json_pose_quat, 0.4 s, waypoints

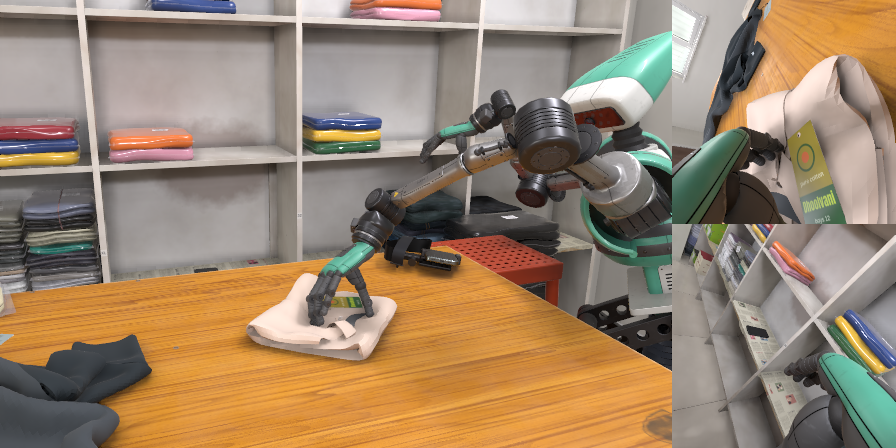R 561 -153 204, 21 -1 -98, 98 1 21, 96, tips 15 -12 123, 21 106 124, 4 106 125, -13 107 122, -28 104 102. L 576 492 19, -23 24 -94, -68 -73 -2, 95, tips 13 8 124, 21 -103 125, 4 -102 125, -12 -102 121, -28 -100 105. Camera 172 1434 484, 39 -88 -27, -91 -41 1
{"right": {"position": [0.561, -0.153, 0.204], "rotation": [0.077, 0.702, 0.705, 0.069], "gripper": 0.096, "thumb": [0.015, -0.012, 0.123], "index": [0.021, 0.106, 0.124], "middle": [0.004, 0.106, 0.125], "ring": [-0.013, 0.107, 0.122], "little": [-0.028, 0.104, 0.102]}, "left": {"position": [0.576, 0.492, 0.019], "rotation": [0.070, -0.917, 0.361, 0.155], "gripper": 0.095, "thumb": [0.013, 0.008, 0.124], "index": [0.021, -0.103, 0.125], "middle": [0.004, -0.102, 0.125], "ring": [-0.012, -0.102, 0.121], "little": [-0.028, -0.100, 0.105]}}

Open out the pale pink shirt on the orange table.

{"right": {"position": [0.560, -0.153, 0.204], "rotation": [0.081, 0.702, 0.704, 0.074]}, "left": {"position": [0.549, 0.501, 0.014], "rotation": [0.041, -0.962, 0.215, 0.163], "gripper": 0.096, "thumb": [0.016, 0.016, 0.122], "index": [0.021, -0.105, 0.124], "ring": [-0.012, -0.103, 0.121], "little": [-0.027, -0.101, 0.104]}}
